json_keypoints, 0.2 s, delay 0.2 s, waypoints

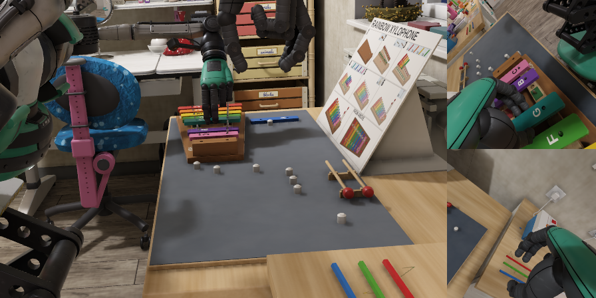R 505 -261 299, 0 0 -100, 100 0 0, 36, tips 15 21 124, 24 73 125, 6 72 125, -10 40 66, -21 39 60. L 448 435 63, 0 -2 -100, 3 100 -2, 26, tips 15 -26 124, 24 -67 125, 5 -67 125, -10 -43 56, -22 -42 51. Camera 434 -939 403, 3 96 -29, 100 -4 -5
{"right": {"points": [505.0, -261.1, 418.7, 476.8, -261.1, 298.7, 533.0, -261.1, 298.7], "thumb": [15.2, 21.2, 124.1], "index": [23.7, 72.6, 125.1], "middle": [6.0, 72.1, 124.9], "ring": [-9.9, 39.9, 66.4], "little": [-21.4, 39.5, 59.6]}, "left": {"points": [448.4, 437.6, 182.6, 449.2, 458.2, 62.1, 447.7, 412.2, 63.1], "thumb": [15.5, -26.1, 124.0], "index": [23.7, -67.5, 125.2], "middle": [5.2, -66.9, 125.1], "ring": [-10.3, -42.8, 55.7], "little": [-21.9, -41.6, 50.8]}}

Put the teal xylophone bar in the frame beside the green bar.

{"right": {"points": [505.5, -260.7, 418.6, 477.3, -260.4, 298.6, 533.5, -260.8, 298.6], "thumb": [15.2, 21.7, 124.3], "index": [23.6, 71.9, 125.2], "middle": [6.0, 71.8, 125.1], "ring": [-10.0, 40.0, 66.0], "little": [-20.9, 39.1, 58.8]}, "left": {"points": [447.8, 438.0, 183.1, 448.7, 462.1, 62.6, 447.0, 408.9, 63.7], "thumb": [15.5, -22.9, 124.0], "index": [23.7, -70.9, 125.2], "middle": [5.5, -70.6, 125.1], "ring": [-10.6, -42.3, 56.2], "little": [-21.5, -41.6, 50.8]}}
